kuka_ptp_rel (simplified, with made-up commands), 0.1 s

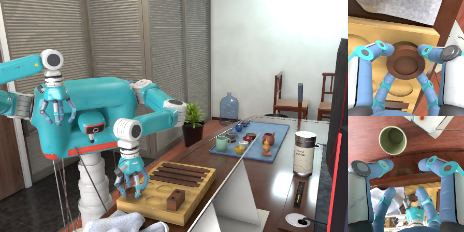R joints 106 56 -55 122 122 -102 20, 310 -137 280, -1 0 -100, 24 97 0, 51, tips 0 -32 123, 32 0 123, 0 32 123, -32 0 123. L joints 85 22 -64 69 -100 95 -26, 533 44 62, 0 1 -100, 5 -100 -1, 48, tips 0 30 123, 30 0 123, 0 -31 123, -31 0 122. Torso joints 325. Base. Camera 1416 -214 564, -87 41 -26, 44 90 -3

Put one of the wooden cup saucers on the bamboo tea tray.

R: GRIP(51.1)
L: PTP_REL {A1 -0.14, A2 -0.03, A3 -0.09, A4 -0.16, A5 -0.10, A6 -0.19, A7 -0.16}
L: GRIP(33.3)
